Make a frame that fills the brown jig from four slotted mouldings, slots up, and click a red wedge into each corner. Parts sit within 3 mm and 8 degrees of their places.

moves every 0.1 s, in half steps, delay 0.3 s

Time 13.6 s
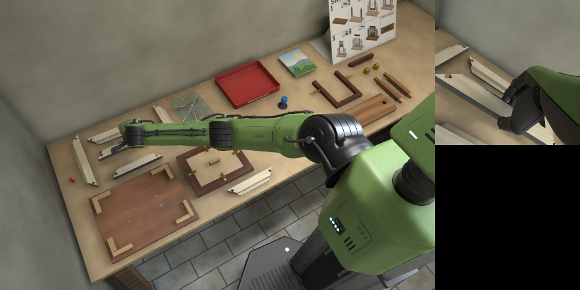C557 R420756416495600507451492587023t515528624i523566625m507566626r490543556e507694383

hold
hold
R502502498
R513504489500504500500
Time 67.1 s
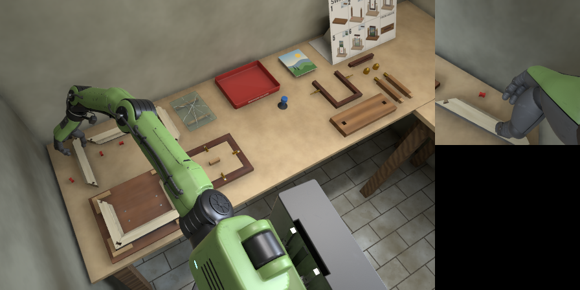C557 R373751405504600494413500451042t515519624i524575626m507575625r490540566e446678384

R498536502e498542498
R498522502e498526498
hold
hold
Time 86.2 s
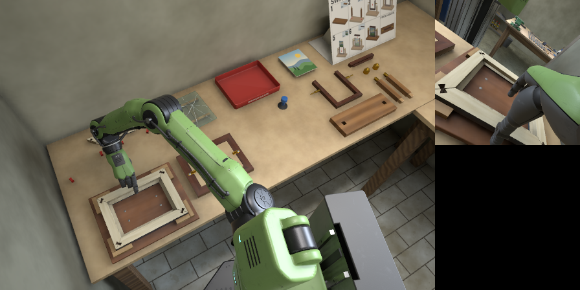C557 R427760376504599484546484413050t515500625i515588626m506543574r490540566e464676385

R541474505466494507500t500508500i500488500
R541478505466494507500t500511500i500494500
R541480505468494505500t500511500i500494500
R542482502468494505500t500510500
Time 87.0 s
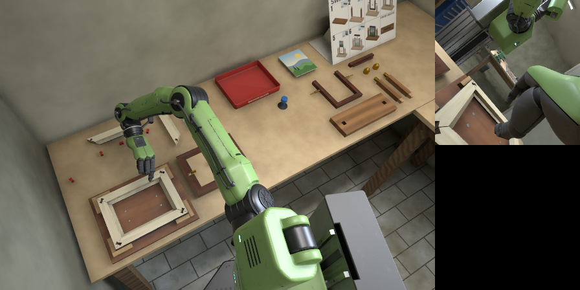C557 R443747377499581441556452432023t515518625i515569626m506543574r490540566e481680400

R522492502482498504500t500508499i500496499m500500499r500500499
R512498501490498501500t501512498i501492498m500500497r500500497
Rt500501500i500501500m500500501r500500501
Rt499498501i499506501
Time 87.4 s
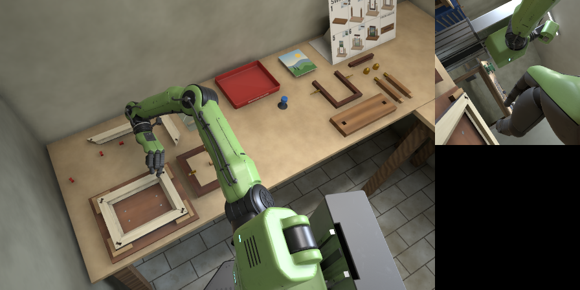C557 R450743377498568427560442444016t515523624i516565625m506544573r490540566e488685404

Rm500500502r500500502
Rm500500501 B500500499
B500500492
B500500477
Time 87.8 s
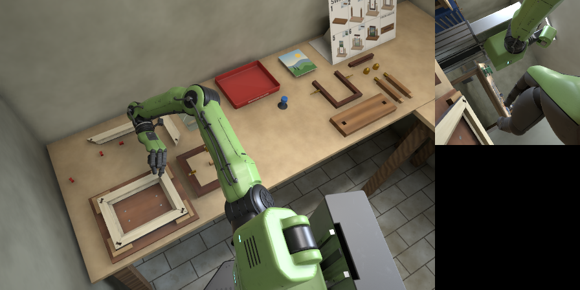C557 R451743377498566425560441446013t515526624i515566625m506544574r490540566e489686405

B500500460
R500502504 B500500446
B500500437
B500500431
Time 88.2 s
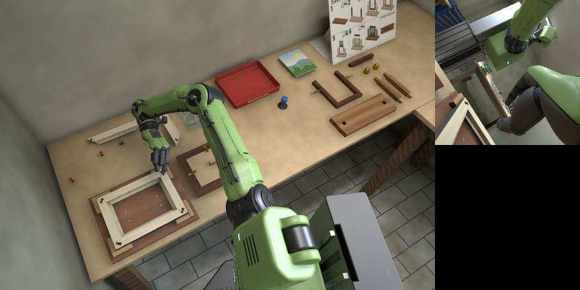C557 R455743381495566425558441444015t515525624i515568625m506544574r490540566e492686406

B500500429
B500500431
B500500438
B500500449
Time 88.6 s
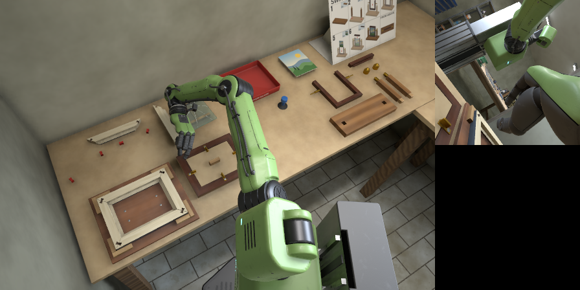C557 R475743397481566428546441434015t515525624i515568625m506544574r490540566e514686414

B500500462
B500500477
B502500492
R496502498 B512500500
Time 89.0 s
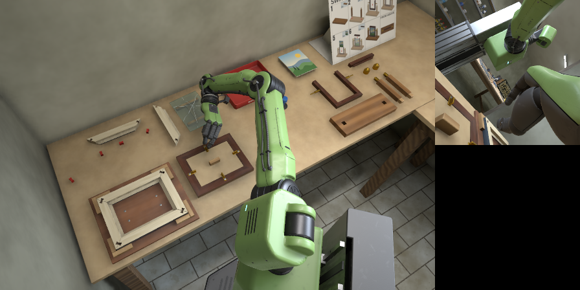C557 R495743407468566432534441427015t515525624i515568625m506544574r490540566e539686417

B528500502
B543500501
B552500502
B554500502
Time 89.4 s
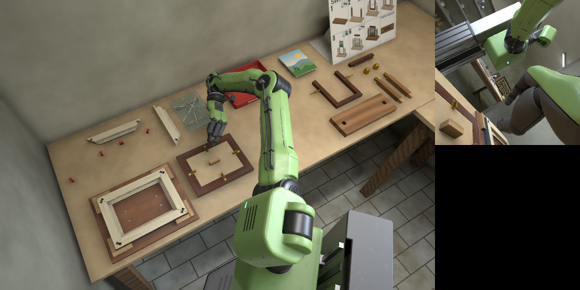C557 R496742409466566433532441426015t515525624i515568625m506544574r490540566e542686418

B550500501
B541500501
B527500500
B511500501
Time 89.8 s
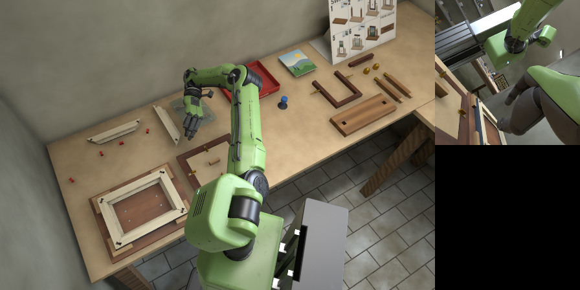C557 R473743416467566433532441426015t515525624i515568625m506544574r490540566e522686424

B501500507
B498500518
B499500532
R492504501 B500500545
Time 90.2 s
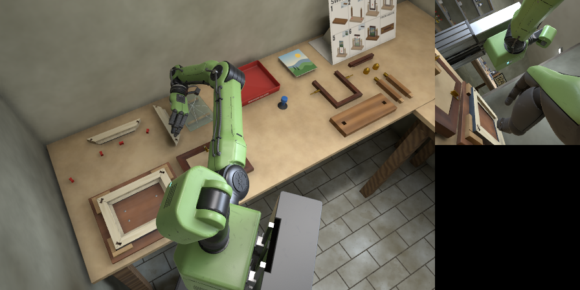C557 R463743418467566433533441426015t515525624i515568625m506544574r490540566e510686428

R494504499 B500500555
B500500563
R498502498 B500500570
B500500575
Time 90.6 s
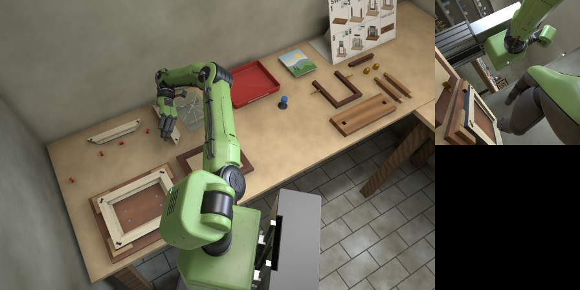C557 R454743414473566430539441429015t515525624i515568625m506544574r490540566e499686427

B500500578
B500500578
B500500576
B500500571
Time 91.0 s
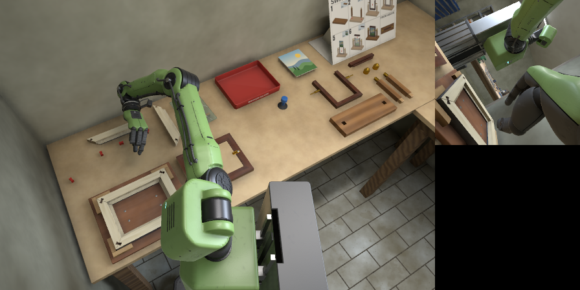C557 R429743397490566426554441440015t515525624i515568625m506544574r490540566e474686421

B500500564
B501500556
B501500547
B500500535
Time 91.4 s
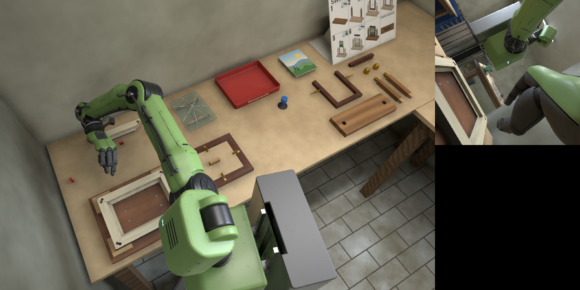C557 R409743376506566425566441453015t515525624i515568625m506544574r490540566e447686409

B500500523
R500502502
R500502504
hold
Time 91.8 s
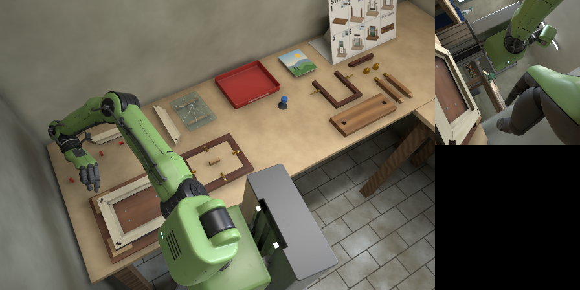C557 R400743362516566427571441462015t515525624i515568625m506544574r490540566e431686399

hold
hold
hold
R498506500
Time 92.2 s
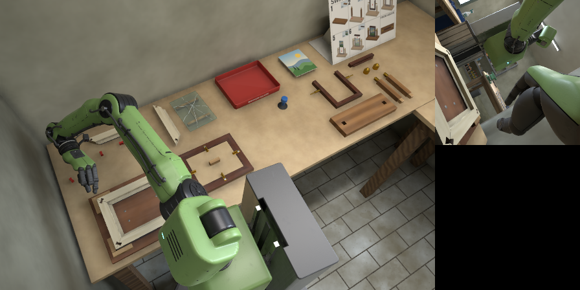C557 R399743361516566427572441463015t515525624i515568625m506544574r490540566e429686397

R498518500e500514500
R498534500e502530500
R498546498e500542500
R498554500e500544500
R498558500e498546498
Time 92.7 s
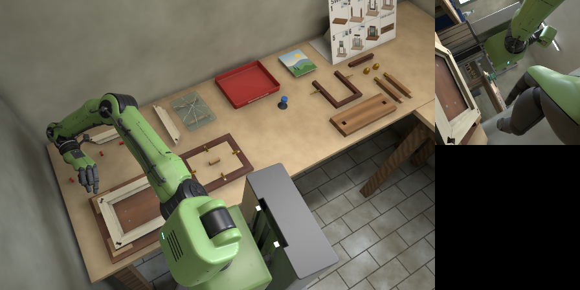C557 R399744361516566427572441463015t515525624i515568625m506544574r490540566e429687397

R498554500e500544500
R496548498e500542500
R496542498e502542502
R498532498e504536502
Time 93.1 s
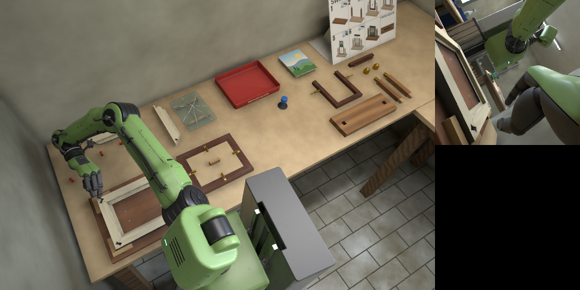C557 R400755361516566427572441463015t515525624i515568625m506544574r490540566e429697397

Re502520502
Rt501499500
Rt502498500
Rt502498500
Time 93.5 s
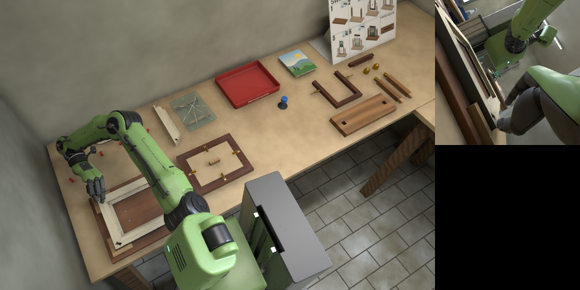C557 R399763361516566427572441463015t514526624i515568625m506544574r490540566e429707397

hold
Rt503497501
R496504502
R487508509504504504500
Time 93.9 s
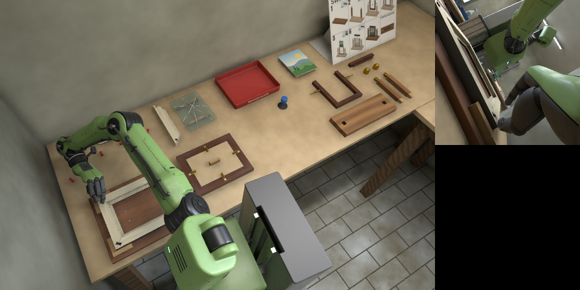C557 R399764361516566427572441463014t514527624i515568625m506544574r490540566e429707397

R475512516509508507500t503496501
R462516525515510513500
R453518532517512517500
R449516534520512518500t500497500
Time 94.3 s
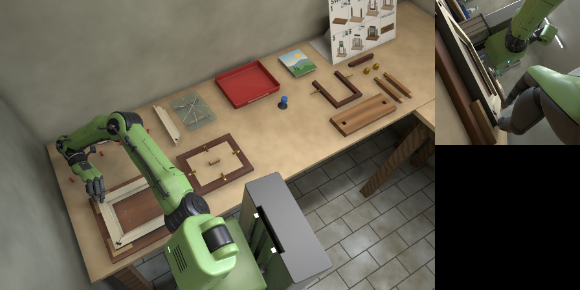C557 R398764362514568428572443460012t514528624i515568625m506544574r490540566e429707397

R451512534520510518500t499499500
R451508536519510516500t499501500
R451508536522510518500t499501500
R451506538522508518500t499501500
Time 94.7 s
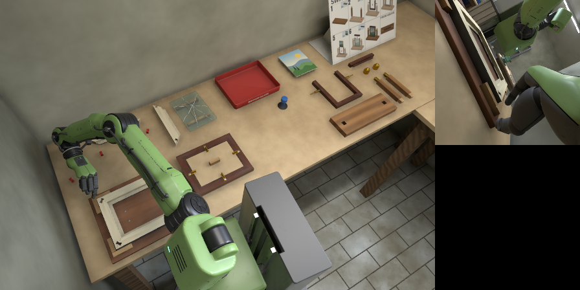C557 R388767370499577437574458448017t516524625i515568625m506544574r490540566e427706395

R449504536520508520500
R451502536520508520500
R453502536520506518500
R459510532519506516500
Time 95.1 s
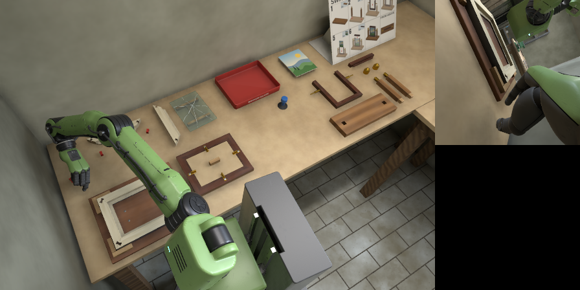C557 R377768378485585449575476438016t515525625i515568625m506544574r490540566e423705392

R468518523515504515500t500505500i500497500
R483524513509502509500t500506500i500496500
R492524505504502504500i500496500
R498518500t500505500i500496500
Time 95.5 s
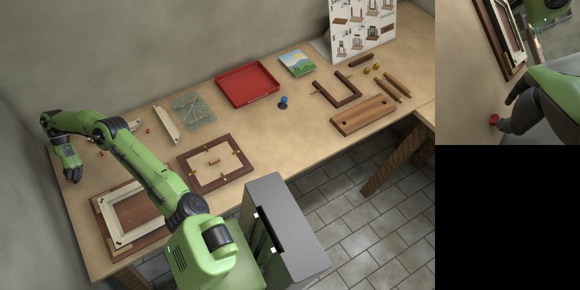C557 R368770385471588462574495433016t515525625i515568625m506544574r490540566e421704389

Ri500496500
R498504500500500500500t500502499i500498499
Rt501507498i501494498m500500498r500500498
Rt500508498i501493498m500500497r500500497
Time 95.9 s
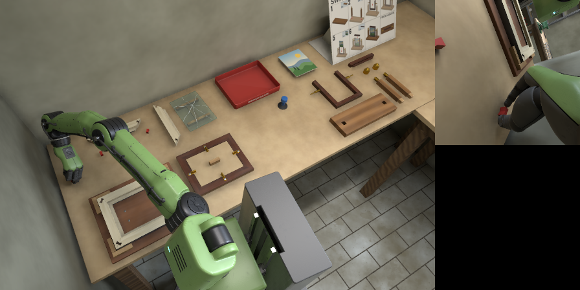C557 R366773386468588465573499432007t515532625i515563625m506543574r490540566e420705389

hold
Rm500500497r500500497
Rt501506498m500500497r500500497
Rm500500497
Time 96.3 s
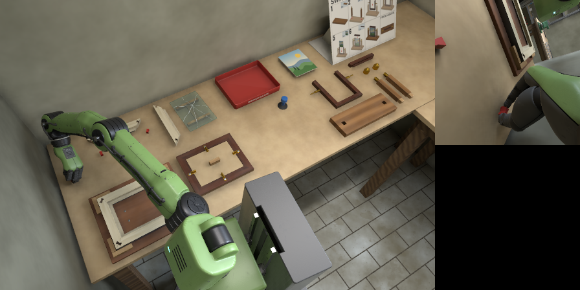C557 R366773387468588465573500432004t515534624i516561625m506544573r490540564e420705389

Rm500500497r500500497
hold
R500498500m500500497r500501497
R500490500e500488500
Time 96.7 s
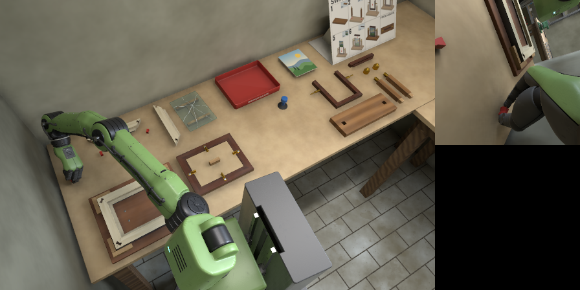C557 R366773386468588465573500432004t515534624i515561625m506544569r490540561e420705389

R498482500m500500497e500476500
R498474500m500501498r500501499e500468500
R500468500e500464500
R500460500e500458498
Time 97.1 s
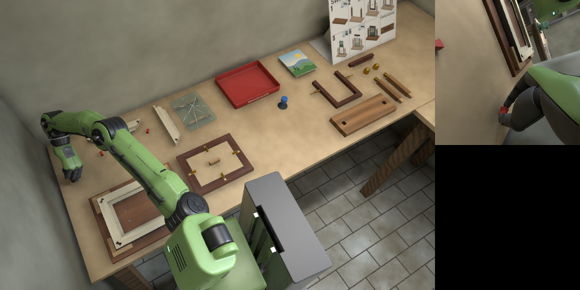C557 R366771387468588465573499432004t515534624i515561625m506544566r490541558e420704389

R500454500e500454498
R500450500e500452498
R500452500e500452498
R500454498e500452498
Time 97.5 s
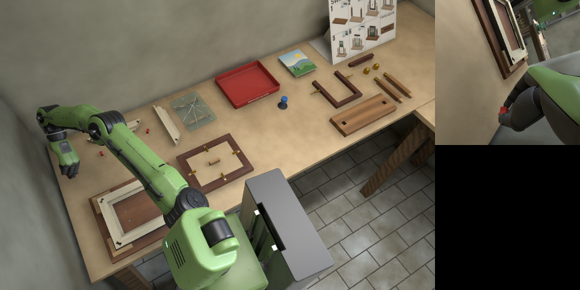C557 R366763387468588465573499432004t515534624i515561625m507545564r490542557e420697389

R500454498e500454498
R500456500e500454498
R500454500e500454498
R500456500e500454498
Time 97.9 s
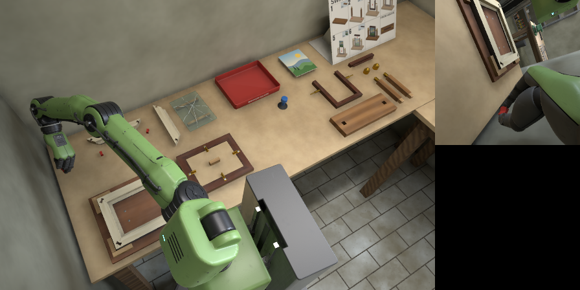C557 R366752387469588465573499432004t515534624i515561625m507545564r490542557e420687389

R500456500e500454498
R500456500e500454500
R500456500e500454500
R500456498e500454498
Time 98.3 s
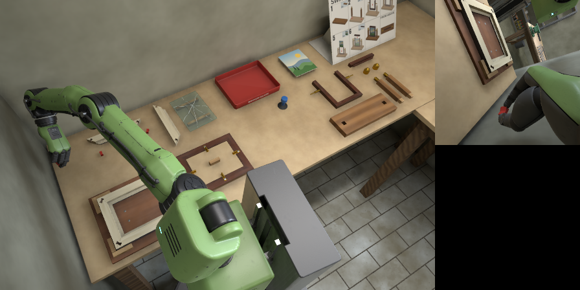C557 R366742387469588465573499432004t515534624i515561625m507545564r490542557e420677389

R500456498e500454498
R500456500e500454498
R500456500e500454500
R500456500e500454500
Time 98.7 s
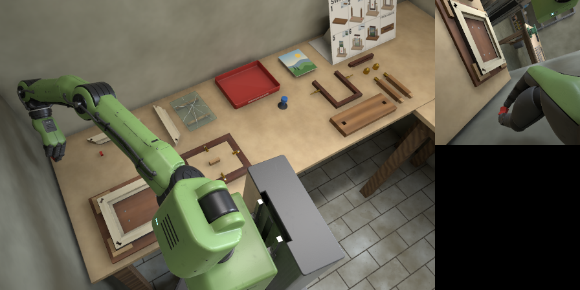C557 R366732387469588465573499432004t515534624i515561625m507545564r490542557e420667389

R500458498e500454500
R500458500e500454500
R500456500e500454498
R500456500e500454498
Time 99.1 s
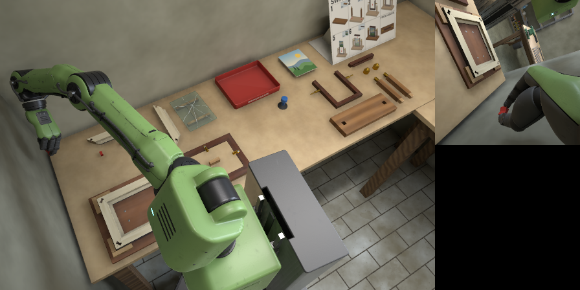C557 R366724387469588465573499432004t515534624i515561625m507545564r490542557e420657389

R500454498e500454498
R500454498e500454498
R500456500e500454498
R500456500e500454500
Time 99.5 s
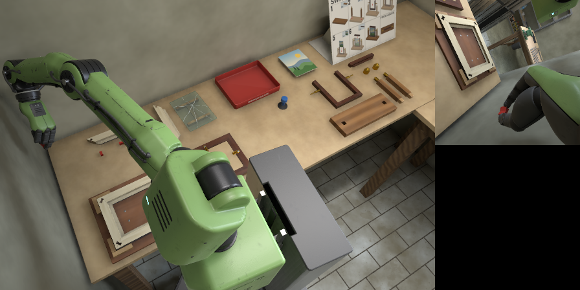C557 R366713387469588465573499432004t515534624i515561625m507545564r490542557e420647389

R500460500e500454500
R500464500e500456500
R500472500e500462500
R498480498e500472500
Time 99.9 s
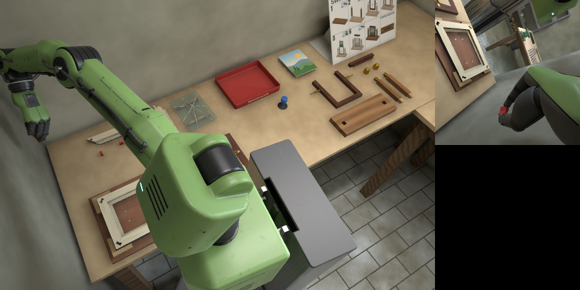C557 R366702387469588465573499432004t515534624i515561625m507545564r490542557e420637389

R498490498e500484498
hold
hold
R498504500
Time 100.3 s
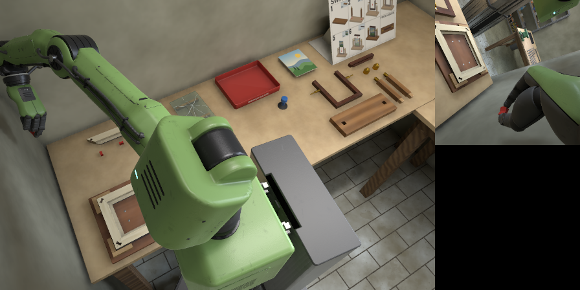C557 R366697386468588465573499432004t515534624i515561625m507545564r490542557e420629389

R502522498500506500500
R507544493498514498500
R513566489496524498500
R517584483496530498500
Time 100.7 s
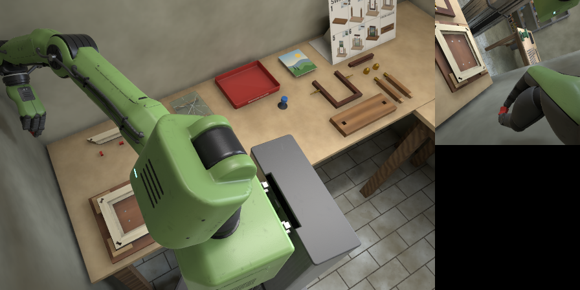C557 R366697386468588465573500432004t515534624i515561625m507545564r490542557e420629389

R520594476496532500500
R524596472496534500500
R526594470498536498500
R527590468498536498500
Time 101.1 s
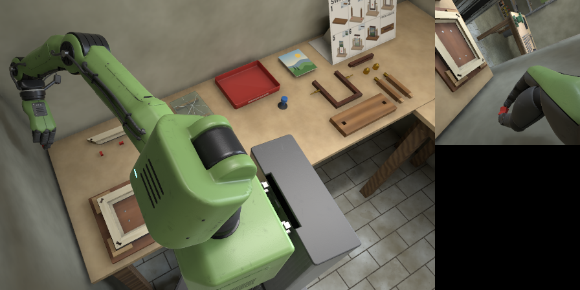C557 R369712383463588470559497420004t515534624i515561625m507545564r490542557e425632394

R529586465498536500500
R533582465500536500500
R535576465500534500500
R537572465502536502500
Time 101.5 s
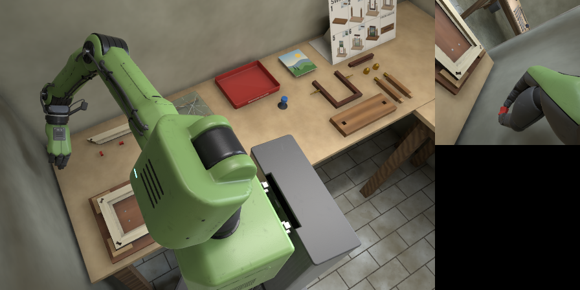C557 R376731377457588478536495407004t515534624i515561625m507545564r490542557e433639401

R539568465502536502500
R543562466502536500500
R547558468502536500500
R550552470504534500500
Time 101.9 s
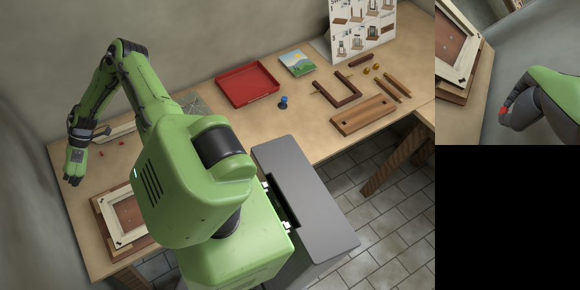C557 R383745371453588489514495401004t515534624i515561625m507545564r490542557e444648407

R544544476504530500500
R539536483502524500500
R529528487502518500500
R519520490502512500500
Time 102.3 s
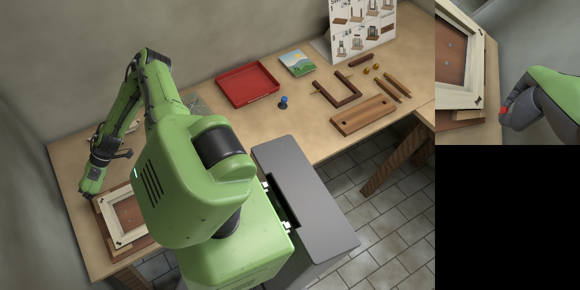C557 R394757364452588505485497401004t515534624i515561625m507545564r490542557e457659410

R508512495
R502508498500502500500
hold
R498504498
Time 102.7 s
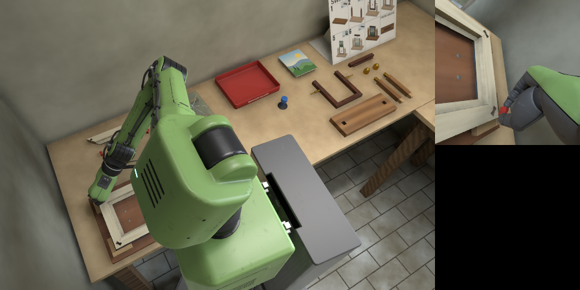C557 R400761362453588512473498404004t515534624i515561625m507545564r490542557e466666411

hold
R500504496500498500500
R502506496498496500500
hold
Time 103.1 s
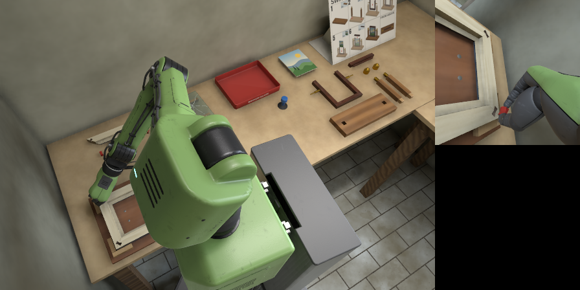C557 R400762362453588512472498404004t515534624i515561625m507545564r490542557e467667411

R498506498500498500500
hold
hold
hold
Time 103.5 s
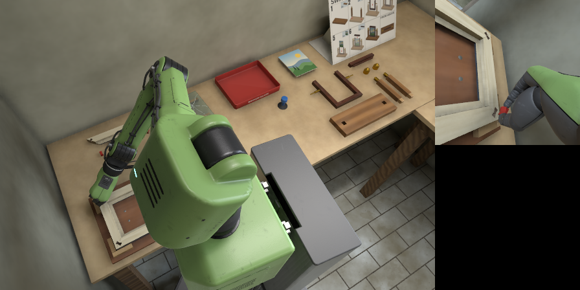C557 R401762362453588510474498403004t515534624i515561625m507545564r490542557e467667411

R498504496
R498504496502500500500
hold
hold
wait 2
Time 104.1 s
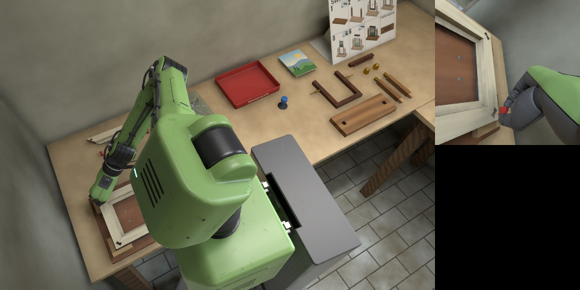C557 R401761362453588511475498403004t515534624i515561625m507545564r490542557e467666411

R498510498
R498520498e496512500
R498530498e496522500
R496528498e496520500
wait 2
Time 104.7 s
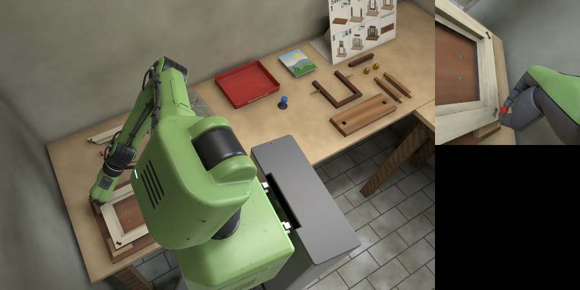C557 R401763362453587511475499403004t515534624i515561625m507545564r490542557e467667411

hold
hold
Rt501504499i501495499r500501500
Rt500501500i500499500r500501500
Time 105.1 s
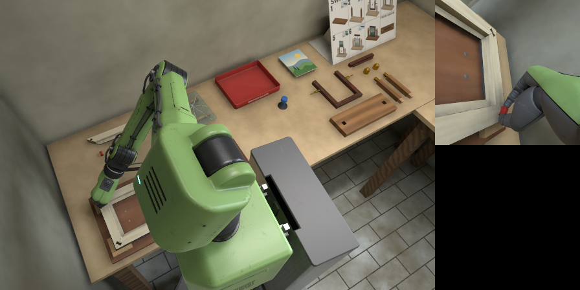C557 R401765362453587511474499403004t515534624i515561625m507545564r490542557e467670411

Rt500499500i500501500r500499500
Rt500498500i500502500r500499500
hold
hold
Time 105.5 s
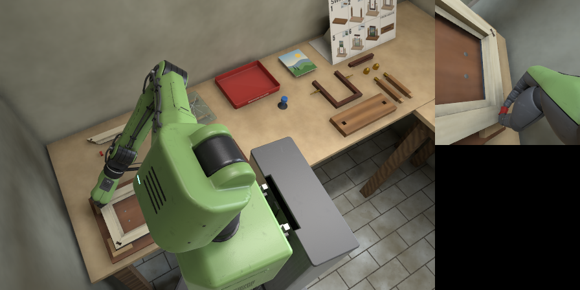C557 R401765362453587511475499403005t515533624i516562625m507545564r490543557e467670411

Rt500495500i499504500
R498502496502500496500i499503500
R496498496503504492500t500496500i500502500
R490490497507508489500t500498500i500501500m500499503r500499503
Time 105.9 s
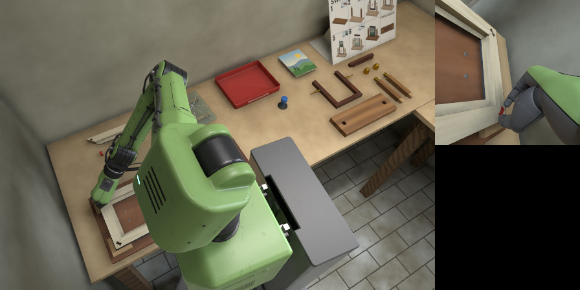C557 R401765362453587511475499403007t515532624i516564625m507545564r490542557e467670411

R482484498507512485500t500498500i500501500m500498504r500499505
R466480501496518482500m500500503r500499506
R451480510488522481500i500501500m500498504r500500506
R449490534484524481500m500498504r500500504
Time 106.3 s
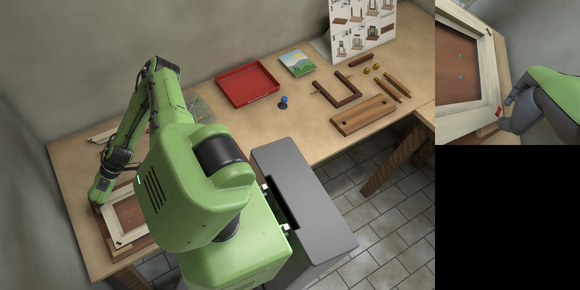C557 R400763362459590516471504404013t515527624i515567625m507544565r490541558e462666411

R457502560484526481500m500498504r500500503
R469510581485528483500m500500502
R478510590485528483500m500501502
R486510596485528485500
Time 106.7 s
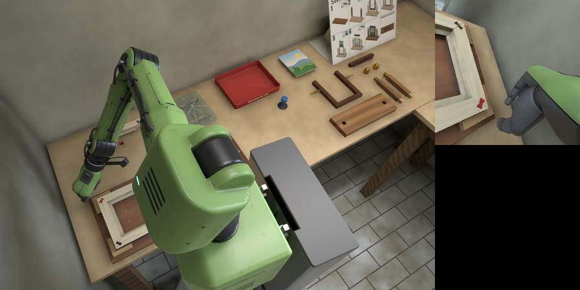C557 R392759365473595515458502409014t515526624i515568625m507542570r490540565e449656409

R494508599487530485500
R502506600489530485500m500501501
R511504601491530485500m500501501
R519502601491532487500
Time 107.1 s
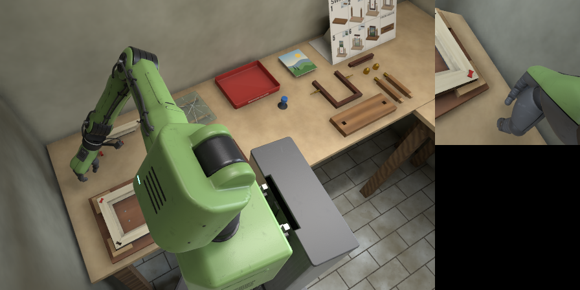C557 R388760386489599506438498421014t515526624i515568625m507542572r490540566e448656409

R524500598491532487500m499501501
R534502595493532489500
R540506587493532491500
R542512571495528492500
